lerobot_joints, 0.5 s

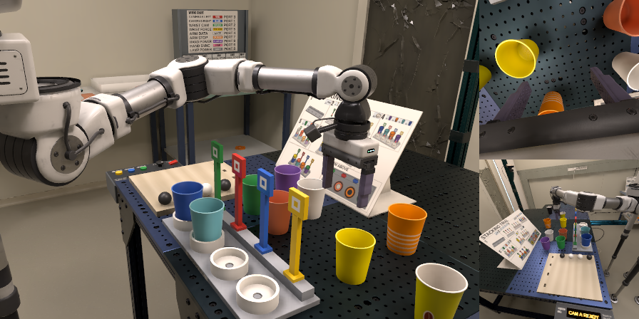R joints -31 101 89 90 79 92 122, 772 -138 149, -1 0 -100, 2 100 0, 94. Torso joints 607. Base. Camera 214 -676 492, 47 81 -35, 87 -49 1
{"j1.pos": -31.3, "j2.pos": 101.2, "j3.pos": 88.7, "j4.pos": 90.3, "j5.pos": 78.6, "j6.pos": 91.5, "j7.pos": 121.7, "grip.pos": 86, "t1.pos": 607.2, "forward.pos": 0.0, "left.pos": 0.0, "turn_left.pos": 0.0}

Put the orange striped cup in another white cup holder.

{"j1.pos": -11.8, "j2.pos": 98.3, "j3.pos": 92.6, "j4.pos": 54.9, "j5.pos": 81.6, "j6.pos": 92.6, "j7.pos": 136.4, "grip.pos": 86, "t1.pos": 607.2, "forward.pos": -0.1, "left.pos": 0.2, "turn_left.pos": 0.0}
